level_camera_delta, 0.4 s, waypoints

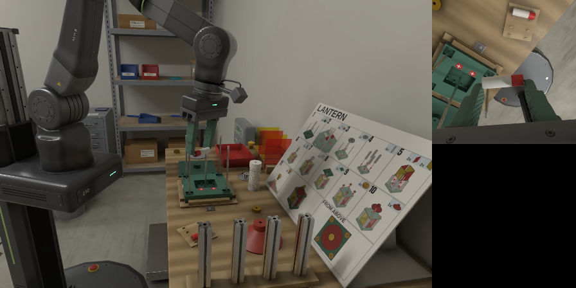R -33 215 610, -14 99 4, -63 -6 -78, 49. Base. Camera 406, 1 32 95, 100 -3 0

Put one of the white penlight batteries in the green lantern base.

R533453596514431532495 B500500500
